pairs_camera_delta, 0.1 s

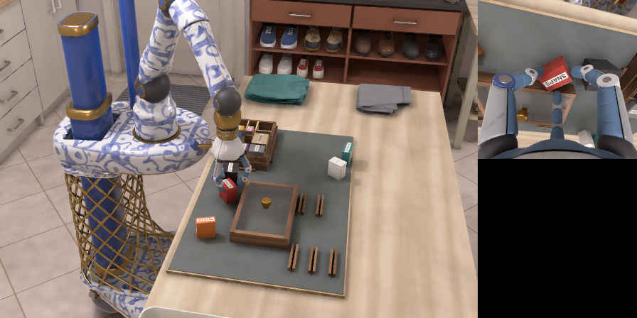R -32 61 1652, -1 84 55, 52 -47 72, 50, tips 0 -33 147, 28 16 147, -29 16 147. Base. Camera 1038, 0 -83 -55

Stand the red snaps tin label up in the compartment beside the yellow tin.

position x=+0 y=+5 z=+4 grip=-10 thumb thumb_x=+0 thumb_y=+6 thumb_z=+0 index index_x=-5 index_y=-3 index_z=+0 middle middle_x=+5 middle_y=-2 middle_z=+0
